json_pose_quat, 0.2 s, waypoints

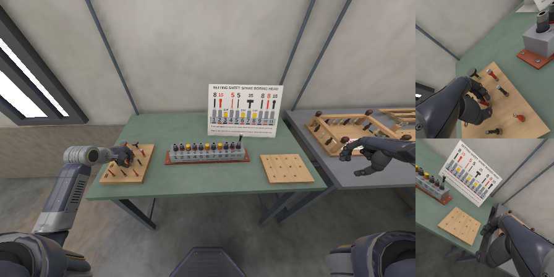R 348 -442 258, 0 1 -100, 100 0 0, 36, tips 15 21 125, 24 72 126, 7 72 125, -10 40 66, -21 40 59. L 498 384 50, 0 0 -100, -100 1 0, 14, tips 16 -32 125, 23 -62 125, 6 -61 125, -10 -40 66, -22 -39 59. Base. Head 0 46. Camera 113 0 616, 70 0 -72, 0 -100 0
{"right": {"position": [0.348, -0.442, 0.258], "rotation": [0.003, -0.707, -0.707, -0.005], "gripper": 0.036, "thumb": [0.015, 0.021, 0.125], "index": [0.024, 0.072, 0.126], "middle": [0.007, 0.072, 0.125], "ring": [-0.010, 0.040, 0.066], "little": [-0.021, 0.040, 0.059]}, "left": {"position": [0.498, 0.384, 0.050], "rotation": [0.000, -0.705, 0.710, 0.000], "gripper": 0.014, "thumb": [0.016, -0.032, 0.125], "index": [0.023, -0.062, 0.125], "middle": [0.006, -0.061, 0.125], "ring": [-0.010, -0.040, 0.066], "little": [-0.022, -0.039, 0.059]}, "base": [0.000, 0.000, 0.000], "head": [-0.003, 0.798]}

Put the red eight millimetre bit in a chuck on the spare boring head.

{"right": {"position": [0.348, -0.443, 0.258]}, "left": {"position": [0.497, 0.384, 0.043], "rotation": [0.001, -0.705, 0.709, 0.000], "gripper": 0.006, "thumb": [0.015, -0.037, 0.125], "index": [0.023, -0.058, 0.125], "middle": [0.006, -0.056, 0.125], "ring": [-0.010, -0.040, 0.065]}, "head": [-0.004, 0.799]}
